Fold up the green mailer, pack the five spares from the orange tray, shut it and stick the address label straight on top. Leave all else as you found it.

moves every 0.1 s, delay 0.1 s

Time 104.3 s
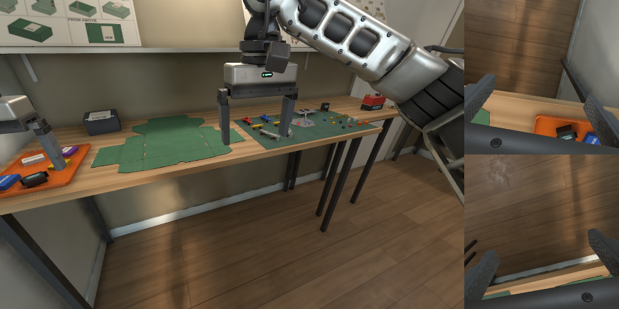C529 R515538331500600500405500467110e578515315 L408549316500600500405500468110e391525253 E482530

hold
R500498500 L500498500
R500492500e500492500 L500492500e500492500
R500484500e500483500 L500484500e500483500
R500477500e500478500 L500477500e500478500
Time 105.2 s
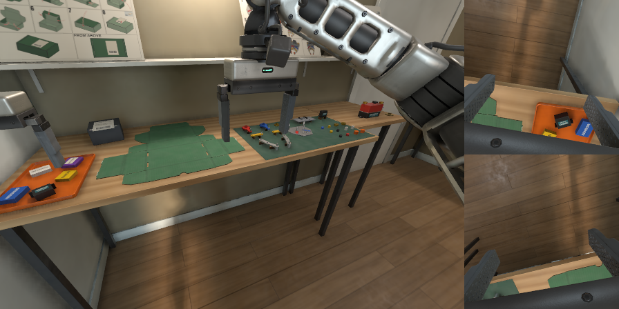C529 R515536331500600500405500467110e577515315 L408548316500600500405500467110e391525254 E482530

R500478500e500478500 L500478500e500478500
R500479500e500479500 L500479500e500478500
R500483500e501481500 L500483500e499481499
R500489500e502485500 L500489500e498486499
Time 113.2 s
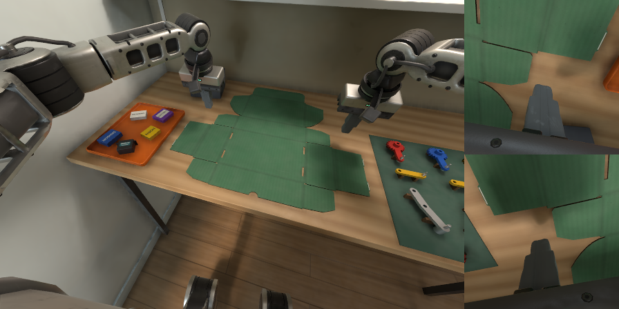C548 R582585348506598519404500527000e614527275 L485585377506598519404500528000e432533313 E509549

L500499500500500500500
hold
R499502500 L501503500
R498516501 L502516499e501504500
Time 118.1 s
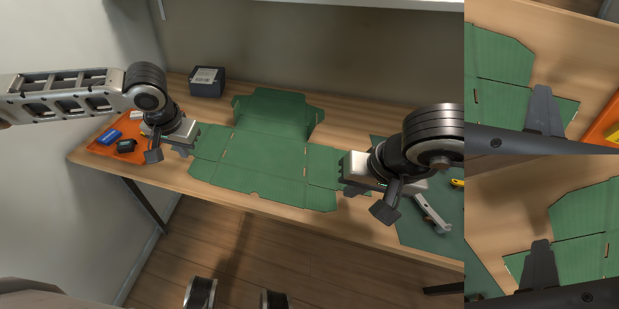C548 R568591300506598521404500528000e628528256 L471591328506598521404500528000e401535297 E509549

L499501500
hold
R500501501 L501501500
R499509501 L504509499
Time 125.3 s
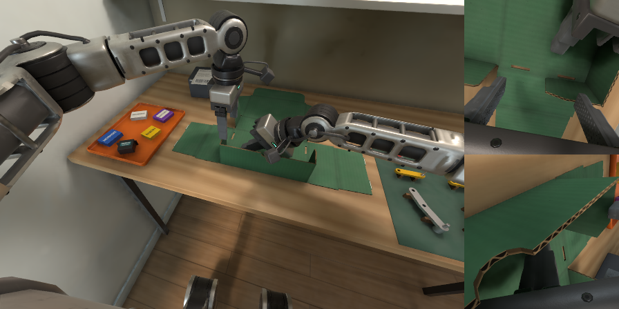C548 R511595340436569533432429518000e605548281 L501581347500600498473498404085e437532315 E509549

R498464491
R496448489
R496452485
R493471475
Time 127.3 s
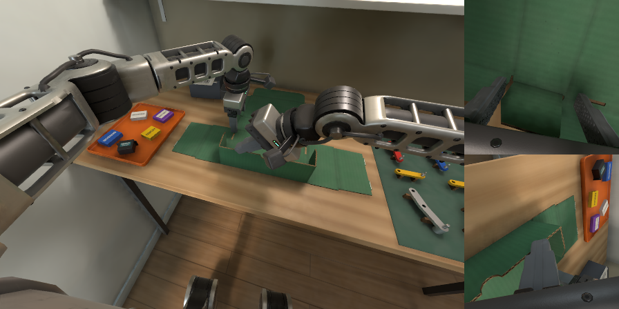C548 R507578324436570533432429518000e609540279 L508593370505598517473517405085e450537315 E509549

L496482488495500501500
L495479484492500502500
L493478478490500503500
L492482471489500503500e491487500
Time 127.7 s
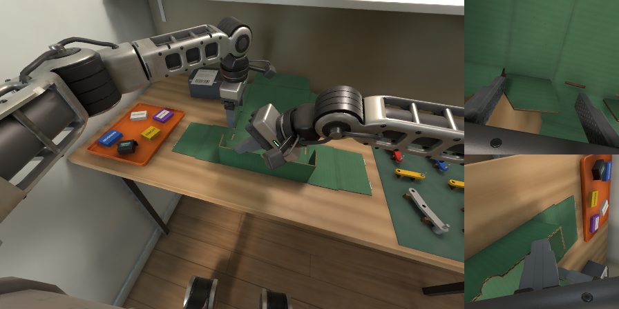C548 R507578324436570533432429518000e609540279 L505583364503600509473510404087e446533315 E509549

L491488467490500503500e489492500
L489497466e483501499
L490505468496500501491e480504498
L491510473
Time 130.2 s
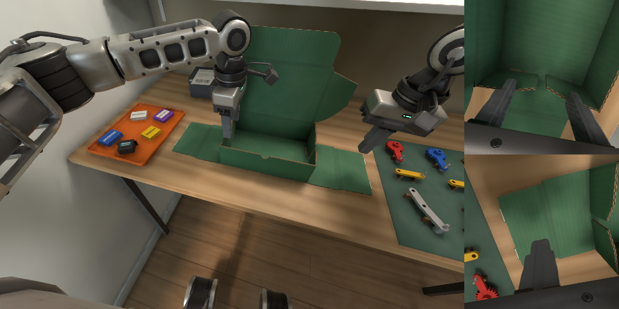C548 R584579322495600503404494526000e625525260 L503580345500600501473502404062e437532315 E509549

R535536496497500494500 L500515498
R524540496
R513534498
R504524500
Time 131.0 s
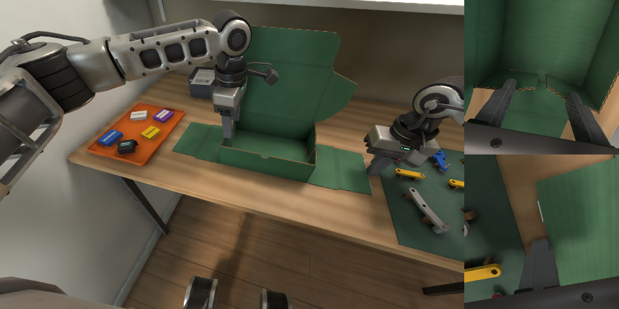C548 R593597321500600500404500527000e626531258 L503580345500600501473501404062e437532315 E509549

R493482503
R489475504
R484471505
R481470506
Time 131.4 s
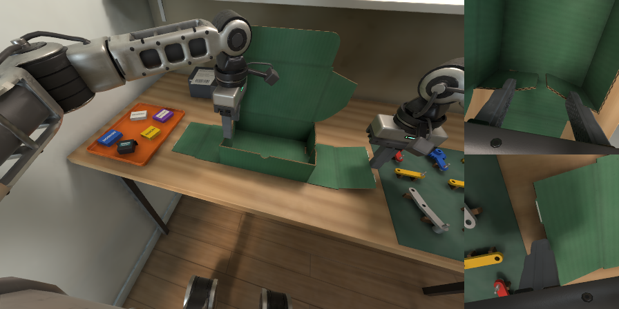C548 R590587322501600500404501527000e625528260 L503580345500600501473502404062e437532315 E509549

R479472507e493487512
R478473507e492487513
R477476507e490489515
R483482506
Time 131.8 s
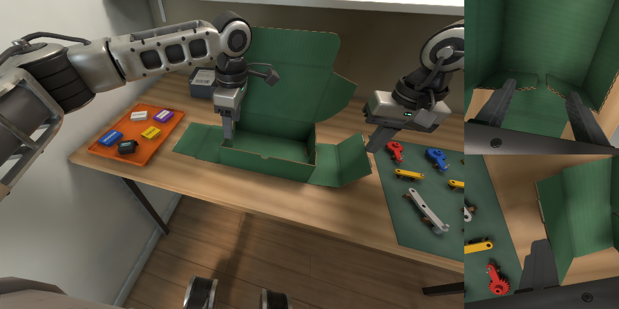C548 R583577324500600500404500527000e623525263 L503580345501600501473502404062e437532315 E509549

R510494499
R536508491
R540528489
R529543493
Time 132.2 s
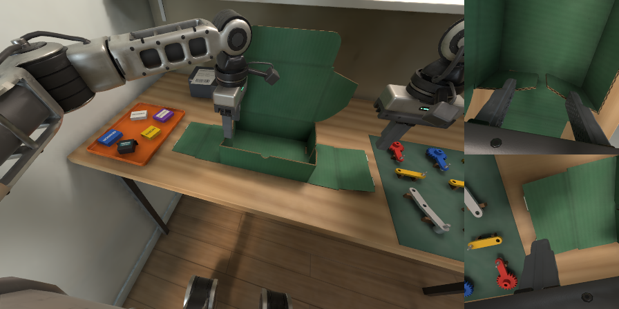C548 R591578322500600500404500527000e626525258 L503580345501600501473502404062e437532315 E509549

R514549497500500502500
R503546500501500503500
R499529501501500502500
hold
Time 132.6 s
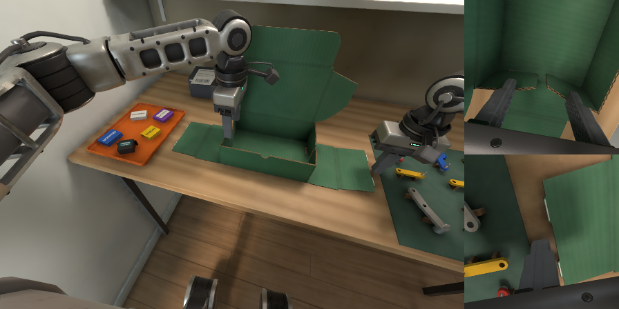C548 R595596321497600501404497526000e627532256 L503580345501600501473501404062e437532315 E509549

hold
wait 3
R500501502
hold
hold
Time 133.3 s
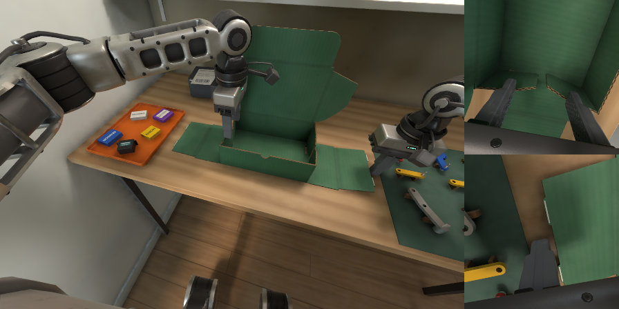C548 R595596321497600501404496526000e627532256 L503580345501600501473501404062e437532315 E509549

hold
R496503502500500503500
R492503503501500506500
R491494504502500508500
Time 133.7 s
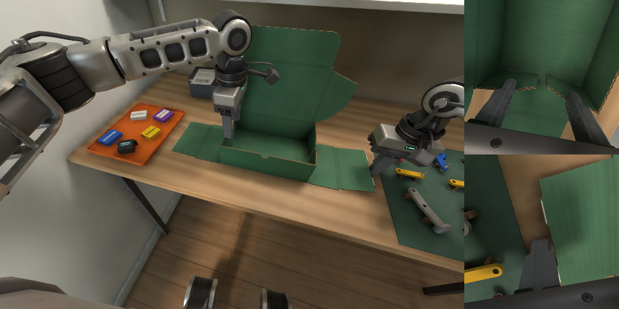C548 R594597321494600502404493526000e627532256 L503580345501600501473501404062e437532315 E509549

R490484504503500510500
R486476505504500512500e504494491
R482472506504499513500e503492494
R477469507504499514500
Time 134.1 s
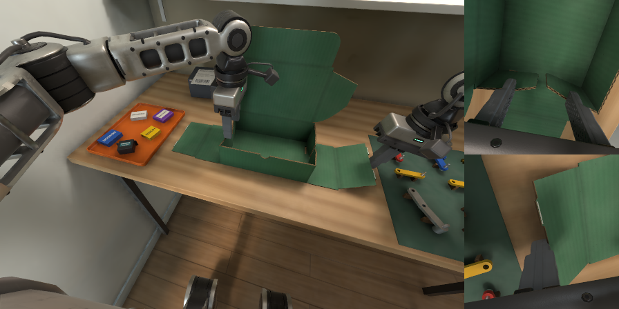C548 R589589323478597506406477526000e629531253 L503580345501600501473501404062e437532315 E509549

R476470508503500513500
R483481505502500508500
R493494503
hold
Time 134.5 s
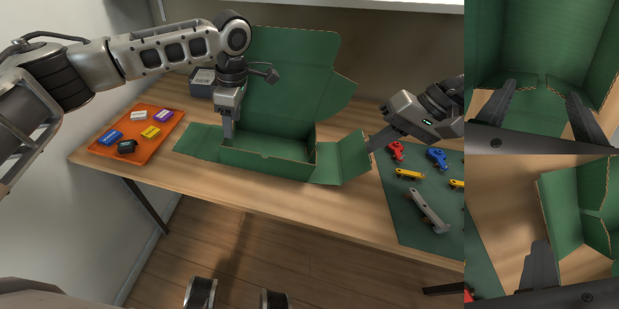C548 R581579324464593510410463524000e629529253 L503580345501600501473501404062e437532315 E509549

hold
hold
R492492504502500506528
R483485506503500511540
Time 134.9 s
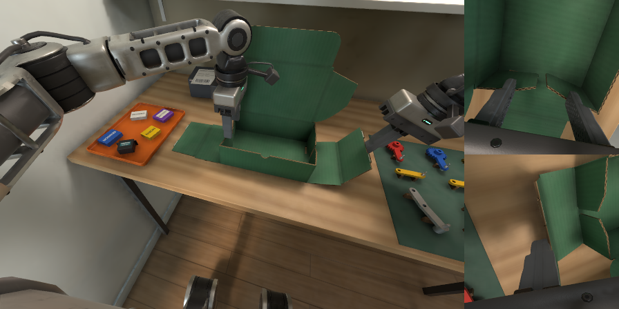C548 R581578325463592510411462524000e629529253 L503580345501600501473501404062e437532315 E509549

R478486507502500509540
R474492508501500506532
R467497511
R463502512
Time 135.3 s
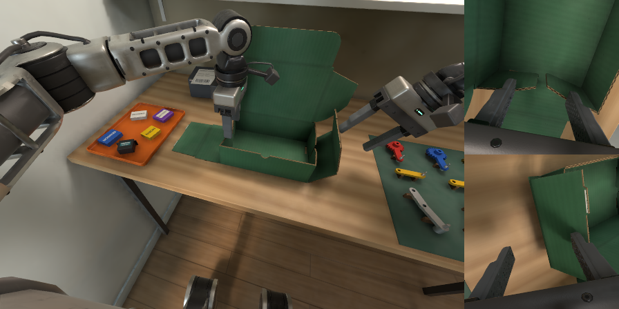C548 R569572328452587513416450523071e627530257 L503580345501600501473501404062e437532315 E509549

R462509512500500500500
R464516511500500499495e486499525
R470516509497500492500e482494529
R477513507495500483496
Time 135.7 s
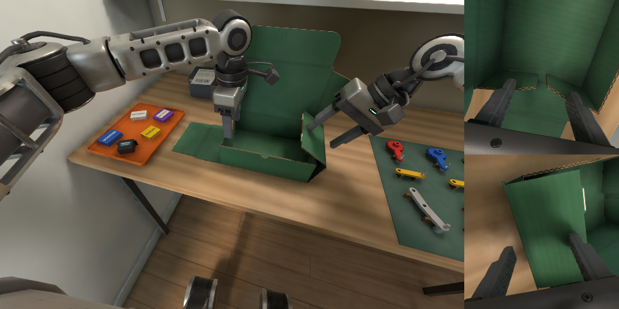C548 R555577332453588513416452523066e623530265 L503580345501600501473501404062e437532315 E509549

R487513505493500476500
R496514503492500473490
R501517501493500476500
R504520500495500482486
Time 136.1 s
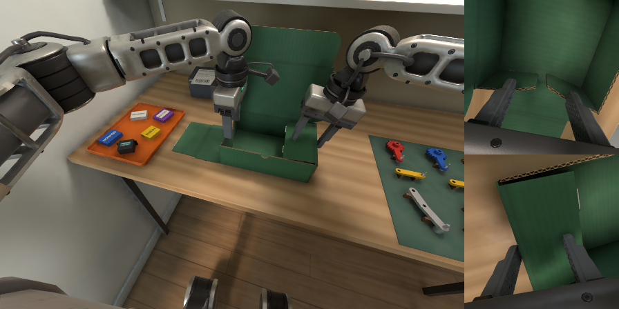C548 R550583333491600503404490526052e607524282 L503580345501600501473501404062e437532315 E509549

R507520499497500490500
R505521499499500497492
R505521499
R504519499
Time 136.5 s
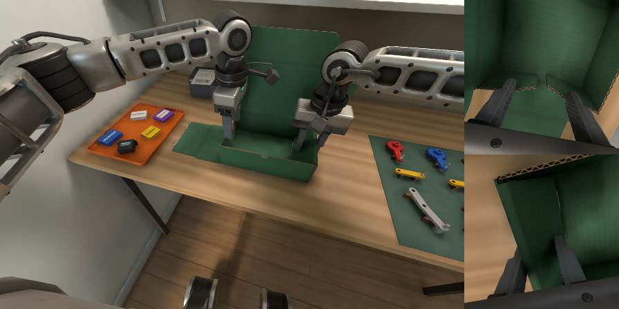C548 R552590333500600500404500527033e605526284 L503580345501600501473501404062e437532315 E509549

R503512500
R502505501500500500489
R503501501
R505501500499500499490
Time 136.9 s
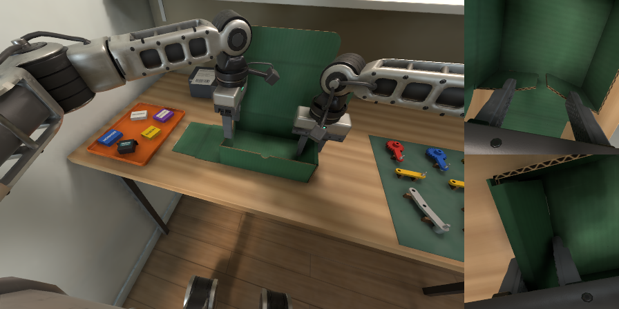C548 R553593332499600501404499526026e606527283 L503580345501600501473501404062e437532315 E509549

R507501499499500499490
R508501499499500499490
R508502499499500498490
R507502499499500498491
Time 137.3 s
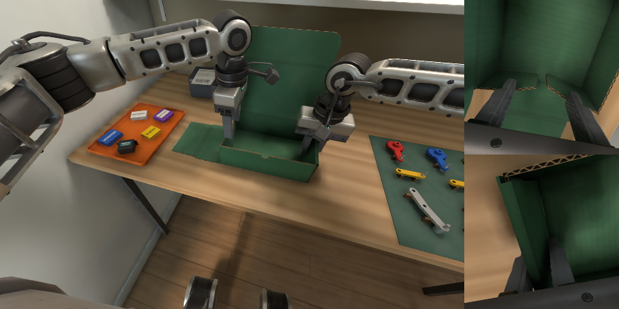C548 R554593332498600501403498526017e607527282 L503580345501600501473501404062e438532315 E509549

R506502500499500498492
R505502500
R504502500499500498496
hold
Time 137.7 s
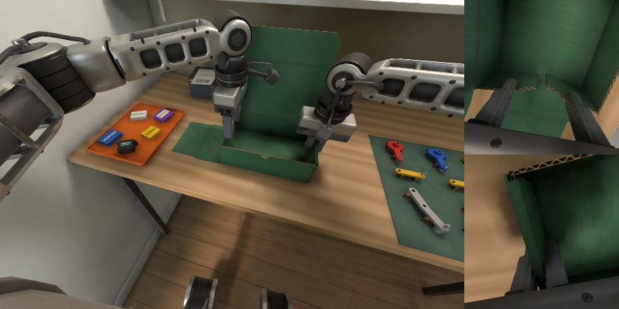C548 R555593332499600500403499526010e607527282 L503580345501600501473501404062e437532315 E509549

hold
R504502500500501500504
hold
R503508500500500500500
R503515500
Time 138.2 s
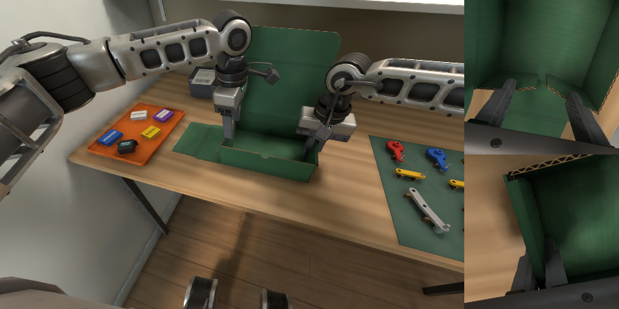C548 R555593332500600500404500526009e607527282 L503580345501600501473501404062e438532315 E509549

R504517500
R503516500
hold
hold
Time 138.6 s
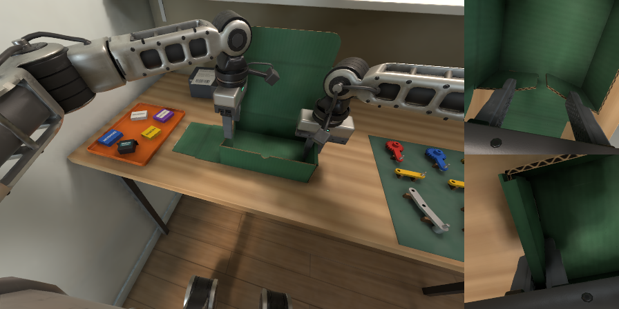C548 R555595332500600501403500526010e607528283 L503580345501600501473502404062e438532315 E509549

R503506499 L497501499499502501500
R503504499 L493489501499506501490
R503503499499500501500 L484487505500517499500
R502502500500501502500 L475491509501528497488
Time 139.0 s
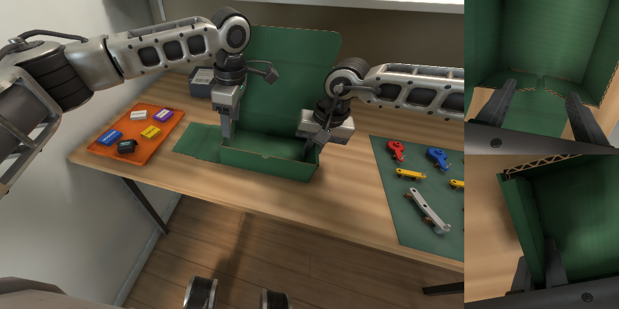C548 R555595332500600501403500526009e607528282 L502578344500600500470500405052e437531314 E509549

R501502500500501503500 L469498511502535497500e469497492
R501502500500500503500 L467501512502538497488
R501502500500500503500 L466502512502538497500
R500502500500500503500 L466503511502538497488
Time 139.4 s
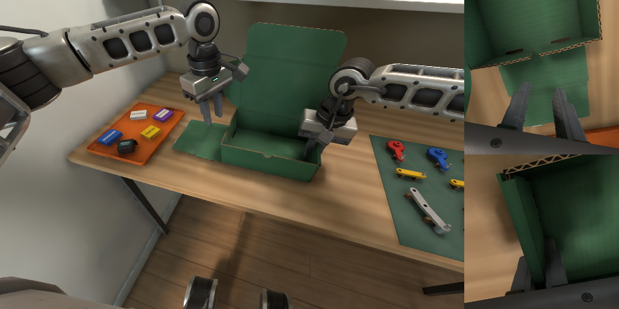C548 R556594332497600502403496526009e609528280 L487576349506600501423505436028e422530310 E509549

R500502500500500503500 L466503511502539497500
R500502500500500503500 L466502512502539497491
R500502500500500504500 L465503511502538497500
L467505510501537497495e485501491
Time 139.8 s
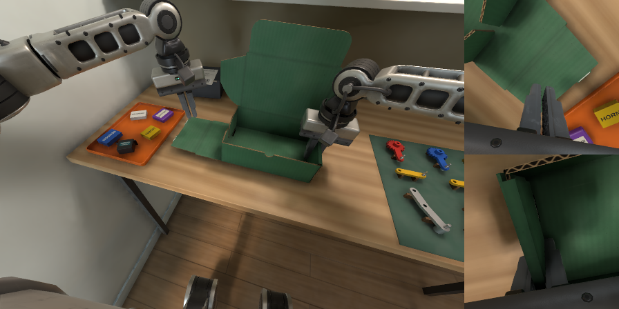C548 R556594332494600502404493526009e610529280 L474576353511599500402510482004e414532306 E509549

R500502500500500503500 L475515508501529497500e489504493
L484528506501518497500e493511495
L492540503500509498500e496516496
L499543501499503498500
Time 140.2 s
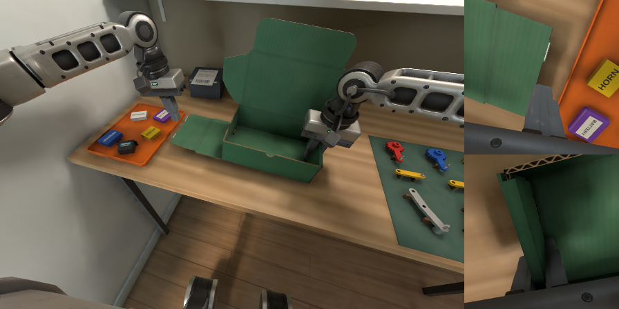C548 R556595332491600503404490526009e611529279 L463584357515599496404515524000e409535303 E509549

L506529498499500497500
R500502500499501500500 L512510497499499496500
R500502500498501495500 L512498497499500495500
R500502500497500491500e487492511 L511492497499500495500
